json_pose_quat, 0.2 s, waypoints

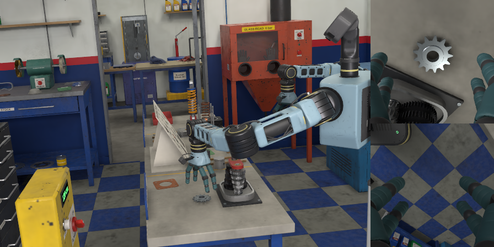R 413 -221 1003, 0 0 -100, 100 1 0, 66, tips 19 -41 131, 19 41 131, -19 42 131, -19 -41 131. L 497 333 869, 0 0 -100, 97 -26 0, 110, tips 19 63 131, 19 -63 131, -19 -63 132, -19 63 132. Base. Camera -544 1620 1517, 63 -74 -24, -77 -64 -7
{"right": {"position": [0.413, -0.221, 1.003], "rotation": [0.000, 0.703, 0.711, -0.001], "gripper": 0.066, "thumb": [0.019, -0.041, 0.131], "index": [0.019, 0.041, 0.131], "middle": [-0.019, 0.042, 0.131], "ring": [-0.019, -0.041, 0.131]}, "left": {"position": [0.497, 0.333, 0.869], "rotation": [0.001, 0.792, 0.610, -0.003], "gripper": 0.110, "thumb": [0.019, 0.063, 0.131], "index": [0.019, -0.063, 0.131], "middle": [-0.019, -0.063, 0.132], "ring": [-0.019, 0.063, 0.132]}, "base": [0.000, 0.000, 0.000]}

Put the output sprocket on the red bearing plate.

{"right": {"position": [0.413, -0.220, 1.003], "rotation": [-0.001, 0.705, 0.710, 0.000], "gripper": 0.067, "thumb": [0.019, -0.042, 0.131], "index": [0.019, 0.043, 0.131], "ring": [-0.019, -0.042, 0.131]}, "left": {"position": [0.497, 0.333, 0.860], "rotation": [0.002, 0.791, 0.611, -0.001], "thumb": [0.019, 0.063, 0.132]}}
